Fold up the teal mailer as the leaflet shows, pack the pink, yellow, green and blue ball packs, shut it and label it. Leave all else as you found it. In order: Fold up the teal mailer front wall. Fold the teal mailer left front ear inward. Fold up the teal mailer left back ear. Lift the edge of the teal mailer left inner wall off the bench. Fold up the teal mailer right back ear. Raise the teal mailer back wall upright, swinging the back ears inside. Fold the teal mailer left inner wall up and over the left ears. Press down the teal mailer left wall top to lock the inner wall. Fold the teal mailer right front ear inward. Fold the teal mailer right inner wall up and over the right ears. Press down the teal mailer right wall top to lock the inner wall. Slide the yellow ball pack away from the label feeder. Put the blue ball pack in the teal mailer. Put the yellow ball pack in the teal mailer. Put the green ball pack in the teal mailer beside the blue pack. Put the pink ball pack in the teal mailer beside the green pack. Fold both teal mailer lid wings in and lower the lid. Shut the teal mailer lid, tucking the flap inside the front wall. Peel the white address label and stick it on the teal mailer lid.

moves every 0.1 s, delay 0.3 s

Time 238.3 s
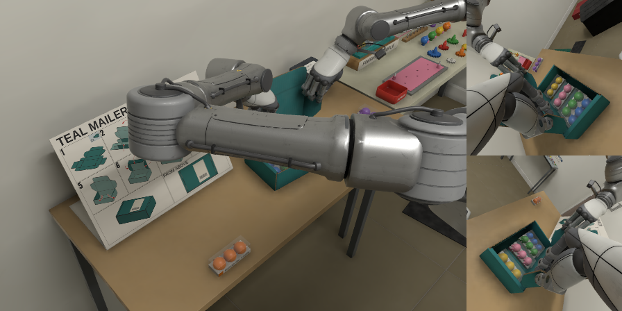C543 R561688512482597518429500429000t517540634i525553635m507557634r489565631e671618517 L517688480488597522411499455000t517459634i525444635m507443634r488431631e473607382

R505507487510503508500t500514495 L511507491511498507500t499489497
R509509485513500510500t500514495 L511509487513500509500t499489496
R509509486514499510500t500514495 L511509487513501510500t499489496
R508510488513499509500t500514495 L509510488513501510500t499489496
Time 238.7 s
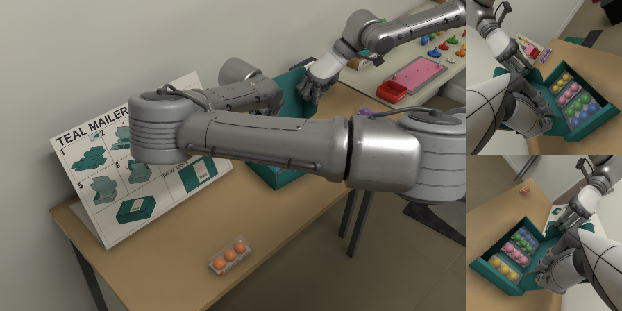C543 R559688509484596523419500441000t517539634i525553635m506555634r489564631e672621516 L520688481482596522419499441000t517459634i525444635m507444633r488431631e473611381

R507511489512500509500t500514496 L508512490513501509500t499489496
R507512489513500509500t500514496 L507512490513501509500t499489496
R507513490513500509500t500514496 L507513489513500509500t499489496
R507514491512500508500t500514495 L505513490512500509500t499488496
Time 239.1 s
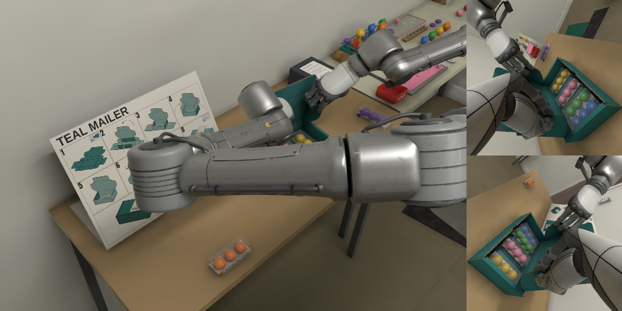C543 R562691504471587541419500442000t517539634i525553635m506555634r489564631e682635511 L524691477470587540419499441000t517460634i525444635m507444633r488431631e474627370

R507514493511500508500t500514495 L505514491511500509500t499489496
R507514493511499507500t500514495 L504514492510500509500t499489496
R507516493512500507500t500513495 L504515492511500508500t498489497
R507521493513500509500t500513495 L504521491513500509500t498489497
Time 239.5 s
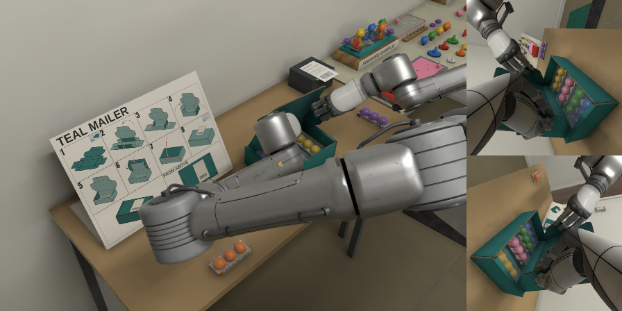C543 R565696500459572556419499442000t517539634i525553635m506555634r489563631e692655499 L527696473459572556419500442000t517460634i525444635m507444633r488431631e481649357

R507525492514500510500t500513495 L504525490513500511500t498489497
R505518495510500506500t500513496 L503518493508500508500t498489496e523527481
R503508498t500513496m500500499 L501508497t498489496i498507497
Rt500513496 Lt498489496
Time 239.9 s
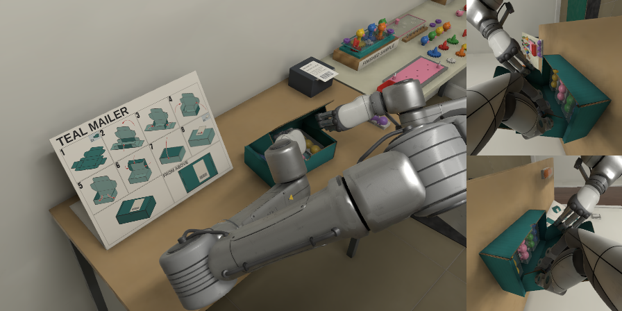C543 R567702498452558566419499441000t517539634i525553635m506555634r489563631e697667488 L528702470453558566419501442000t517459634i525444635m507444633r488431631e488661349

Rt500513496 Lt498490497
Rt500513496 Lt498490497
Rt500512496i497491496 Lt498490497
Rt500512496 Lt499492497i499505498m500501500
